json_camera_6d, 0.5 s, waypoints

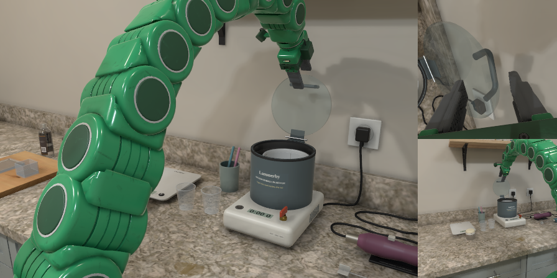R 254 -174 1051, 39 55 74, 41 -82 40, 56. Camera 521, -1 -96 -29
{"arm": {"position": [0.254, -0.174, 1.051], "rotation": [-0.825, -0.148, 0.545, 0.410, -0.821, 0.398], "gripper": 0.056}}

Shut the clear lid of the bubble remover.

{"arm": {"position": [0.257, -0.163, 1.060], "rotation": [-0.826, -0.146, 0.544, 0.405, -0.825, 0.393], "gripper": 0.059}}
